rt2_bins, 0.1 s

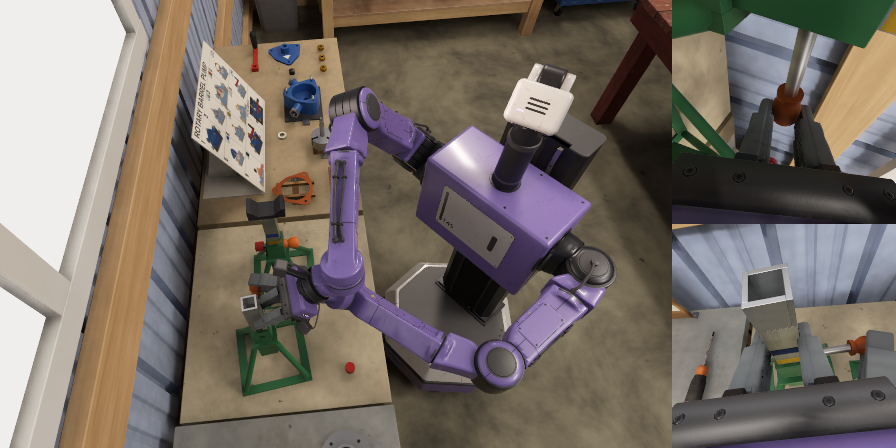R 643 -139 259, 73 -40 -55, -49 -87 0, 30. L 595 -239 186, 58 -79 -20, 19 -11 98, 25. Base. Camera 743 238 1114, -35 -43 -83, -75 66 -3

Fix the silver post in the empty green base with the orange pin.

0 128 128 128 128 128 128 202 129 130 128 128 128 128 255 128 128 128
